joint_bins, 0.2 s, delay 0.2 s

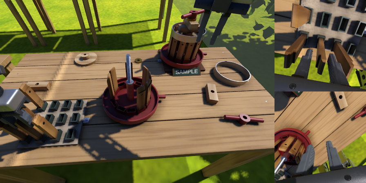R joints 116 44 -100 92 110 -99 77, 458 -220 288, -1 0 -100, -49 -87 0, 25. L joints 92 83 -97 130 -93 86 48, 317 318 119, 0 0 -100, 1 -100 0, 32. Torso joints 417. Base. Head -3 49. Camera 118 -5 467, 65 -4 -76, -6 -100 0

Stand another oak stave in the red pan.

128 128 128 128 128 128 128 58 128 127 128 127 128 128 128 0 128 128 128 128 128 128
